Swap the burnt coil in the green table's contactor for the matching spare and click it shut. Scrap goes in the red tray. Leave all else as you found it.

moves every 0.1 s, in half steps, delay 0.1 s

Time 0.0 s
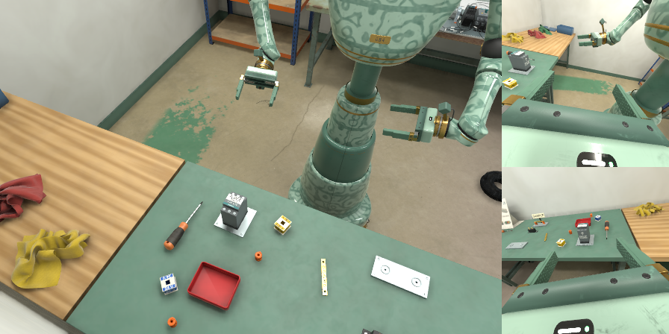C552 R498695473475523406403494524110e504627571 L604686439410518540541503591110e685650477

hold
B501501497
B504502489
B509504478
B513507467
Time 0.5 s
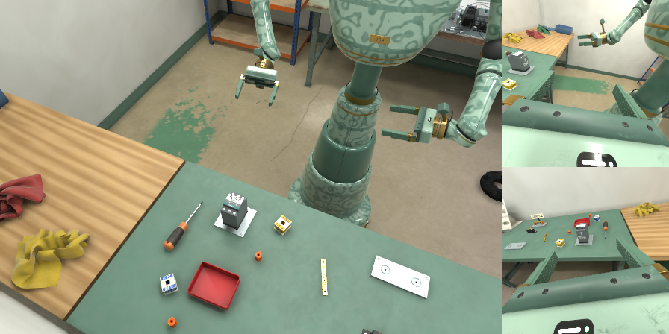C552 R498695474473523406404494526110e505627571 L602686438411518542543503590110e685650475

B517509457
B521510447
B524511439
B527512432
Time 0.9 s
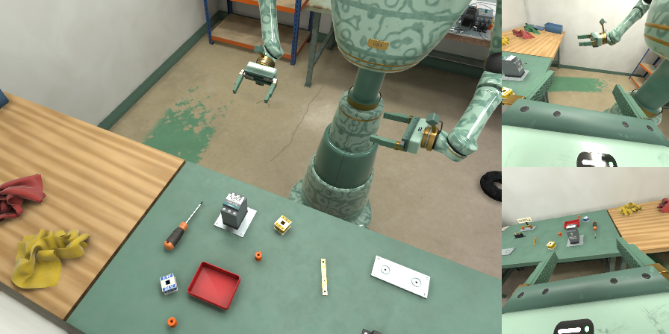C552 R494695482458523412409494541110e517627577 L591686430419518556557503582110e678650452

B530513427
B532514422
B532515420
B532515419
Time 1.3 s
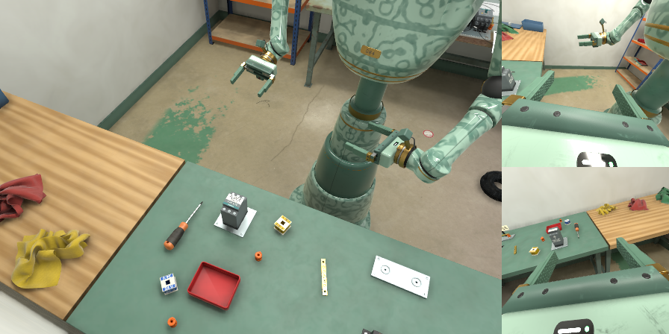C552 R490695492442523422419494558110e529627581 L575686422431518571572503569110e667650430

B532515420
B531514423
B530513427
B527512432
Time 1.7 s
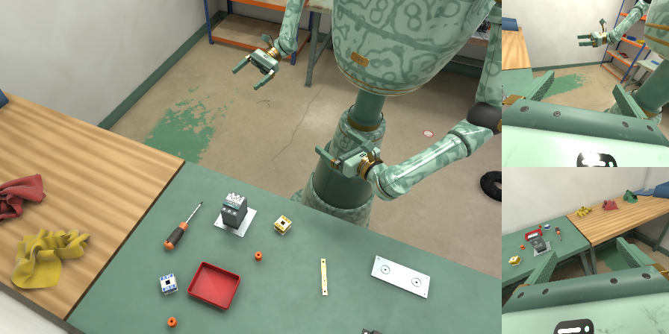C552 R489695506424523439437494577110e551627582 L553686417452518586587503548110e641650398

B524511440
B521510448
B517509457
B513507468
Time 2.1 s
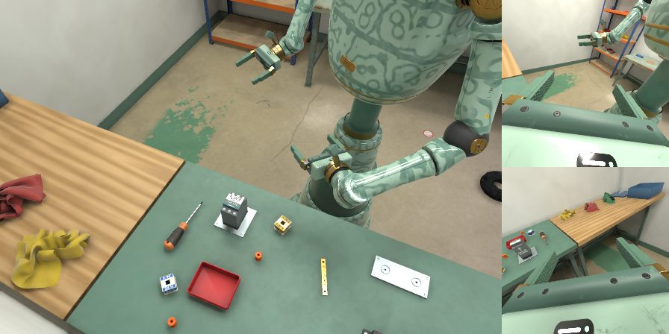C552 R489695514416523451448494585110e561627580 L540686416465518592594503535110e626650387

B508504479
B504502490
hold
hold
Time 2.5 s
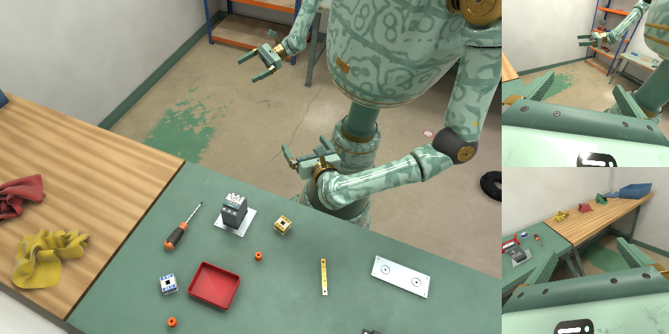C552 R490695517413523456453494588110e567627579 L535686416470518594595503530110e618650381

hold
hold
hold
hold
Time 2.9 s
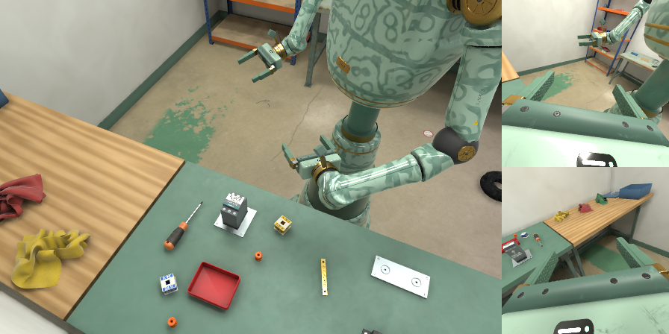C552 R490695517413523456453494588110e566627579 L536686416470518594595503530110e618650381

hold
R495488474506492511476 L498494497491506512460
R488478441510484523500 L495488494484514525460
R484466414514478535500 L491484489477520536460
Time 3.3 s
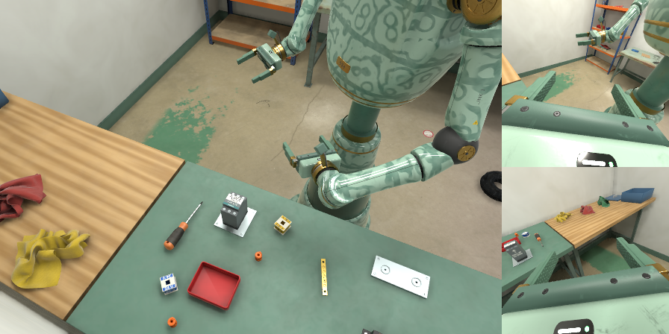C552 R489694513414520453450489586095e566628578 L535685416471520594596510527089e618650381

R484458401517474542500 L492484486475524542486
R488452396518472547500 L493482485473528546500
R492450395517472548500 L495482484473530546500
R497446394516474551500 L492480483473530546500e477494490
